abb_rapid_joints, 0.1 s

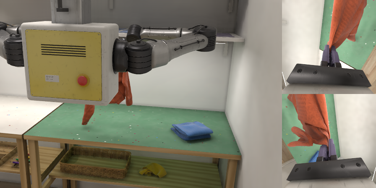R joints 101 47 -92 134 60 -72 -2, 472 -119 1209, 62 26 -74, 77 0 64, 4. L joints 96 50 -86 134 61 -74 -7, 472 136 1210, 62 -26 -74, -77 0 -64, 4. Torso joints 506. Base. Camera -984 -388 1456, 95 13 -29, 14 -99 3
T_ROB_R: MoveAbsJ [101.2,47.0,-92.2,133.6,60.3,-72.0,-2.1], vmax, fine, tool0;
T_ROB_R: g_MoveTo 4.4;
T_ROB_L: MoveAbsJ [96.2,50.0,-86.3,134.1,60.6,-74.0,-6.7], vmax, fine, tool0;
T_ROB_L: g_MoveTo 4.3;
Set_torso [505.8];
Set_base [0.0,0.0,0.0];

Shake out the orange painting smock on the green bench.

T_ROB_R: MoveAbsJ [101.3,47.0,-92.2,133.6,60.4,-72.0,-2.1], vmax, fine, tool0;
T_ROB_R: g_MoveTo 5.5;
T_ROB_L: MoveAbsJ [96.2,50.1,-86.3,134.1,60.6,-73.9,-6.8], vmax, fine, tool0;
T_ROB_L: g_MoveTo 0.0;
Set_base [0.0,0.2,0.0];
